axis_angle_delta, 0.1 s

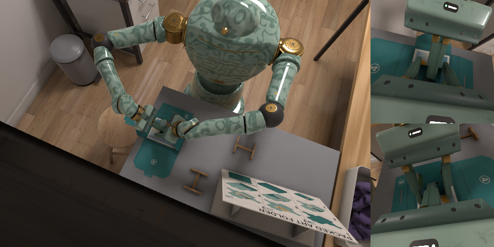R 534 -187 43, 10 80 -60, 99 -13 0, 0. L 534 -202 41, -9 -69 -72, -99 13 0, 53. Base. Camera 850 -17 1075, -33 -8 -94, -26 97 1

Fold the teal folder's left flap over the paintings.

right position: 0.0 0.0 0.0; rotation: 0.39 -0.15 -0.91 0.1; gripper: 0.0
left position: 0.1 0.0 -0.1; rotation: 0.33 -0.82 0.46 0.1; gripper: 6.3
base: 0.0 0.0 0.0
